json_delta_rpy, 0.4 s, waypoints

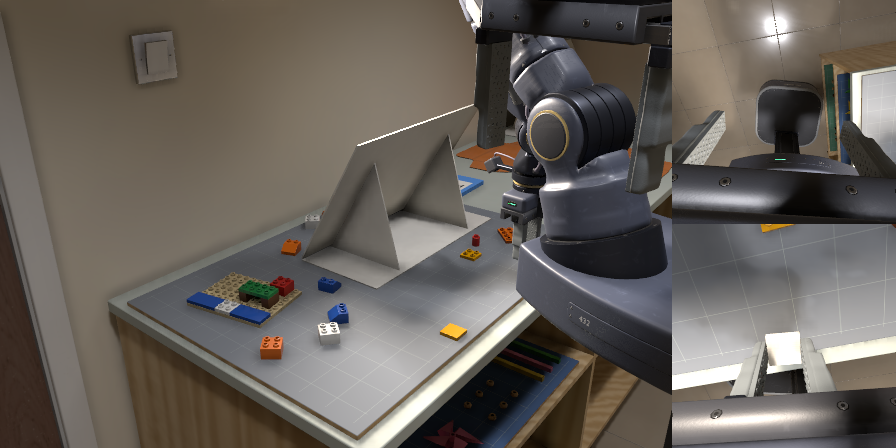R -49 -362 66, 0 0 -100, -99 -15 0, 31. L 468 71 454, 0 0 -100, 0 -100 0, 110. Base. Camera 812 327 577, -50 -77 -39, -83 56 -3

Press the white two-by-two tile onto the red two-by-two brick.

{"right": {"position": {"x": 83.0, "y": -43.0, "z": 119.6}, "rotation": {"roll": 0.0, "pitch": -0.6, "yaw": 3.8}, "grip": 0.00}, "left": {"position": {"x": 0.4, "y": 0.7, "z": -0.2}}, "base": {"forward": 0.0, "left": 0.1, "turn_left": 0.0}}
